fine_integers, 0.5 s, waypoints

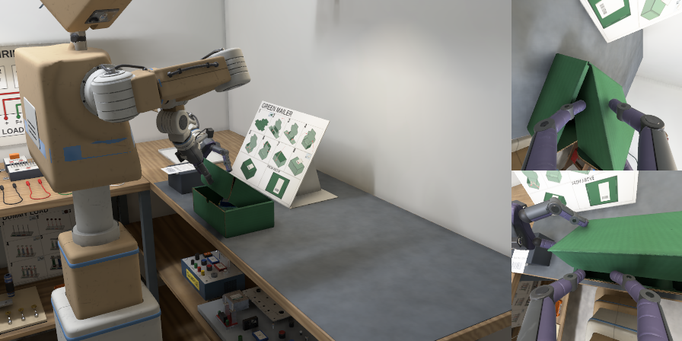R 333 4 142, 49 32 -81, 8 -94 -33, 37, tips 0 -25 146, 0 28 147. L 424 65 113, 23 -79 -58, 41 -46 79, 34, tips 0 26 146, 0 -24 146. Base. Camera -288 -1464 659, 45 84 -30, 88 -48 -2
33290,448,14206,-27045,107,-7247,3699,0,-2544,14613,0,2815,14735,42403,6520,11257,21012,5969,27,3396,0,2631,14585,0,-2425,14636,0,0,0

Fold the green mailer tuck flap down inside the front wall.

33604,367,12662,-26953,51,-7662,3815,0,-2585,14618,0,2918,14735,41764,5712,10177,24512,4179,2051,4932,0,2363,14533,0,-3178,14689,7,-5,0
